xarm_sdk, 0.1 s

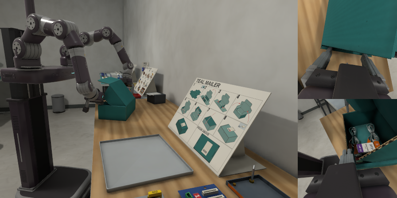R 413 -84 87, -2 82 -57, 100 1 -1, 3. L 491 145 95, 0 -45 -89, -100 -2 1, 94. Base. Camera 841 -1049 355, -14 96 -22, 99 15 3
right.set_servo_cartesian([413.1, -84.2, 87.0, -179.0, -55.1, 90.0])
right.set_gripper_position(24)
left.set_servo_cartesian([491.2, 144.9, 94.9, 179.4, -26.9, -88.8])
left.set_gripper_position(850)
base.move(0.0, 0.0, 0.0)

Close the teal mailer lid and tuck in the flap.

right.set_servo_cartesian([413.2, -83.9, 85.2, -179.1, -55.1, 90.0])
right.set_gripper_position(0)
left.set_servo_cartesian([490.2, 155.5, 116.0, 178.6, -26.7, -88.6])
